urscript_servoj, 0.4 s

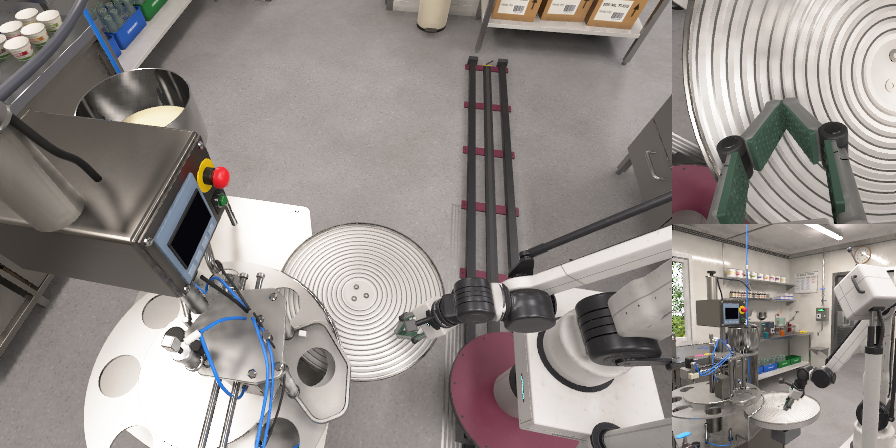R joints -7 -1 144 0 60 143, 484 53 860, 49 5 -87, 62 -73 30, 0. Torso joints 188. Camera 556 391 1816, 13 -55 -83, -98 -19 -3
servoj([-0.1176, -0.0188, 2.5115, -0.0040, 1.0552, 2.4927])
rq_move(255)
set_torso([0.188])

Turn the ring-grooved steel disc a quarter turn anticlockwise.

servoj([-0.1229, 0.0166, 2.5593, -0.0063, 1.0552, 2.4988])
